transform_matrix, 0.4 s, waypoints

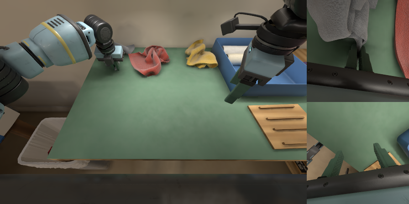R 426 -220 163, 0 0 -100, 86 -51 0, 70. L 702 192 15, 23 0 -97, -1 -100 -1, 6. Base. Head 0 55. Camera 216 0 401, 57 0 -82, 0 -100 0
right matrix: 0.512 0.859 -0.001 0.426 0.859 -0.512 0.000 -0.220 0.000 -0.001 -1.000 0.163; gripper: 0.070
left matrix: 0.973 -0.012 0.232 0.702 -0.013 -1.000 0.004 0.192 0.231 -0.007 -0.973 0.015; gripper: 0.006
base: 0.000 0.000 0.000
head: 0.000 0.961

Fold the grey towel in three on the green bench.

left matrix: 0.969 -0.068 0.239 0.678 -0.072 -0.997 0.005 0.200 0.238 -0.022 -0.971 0.053; gripper: 0.005
head: -0.001 0.961
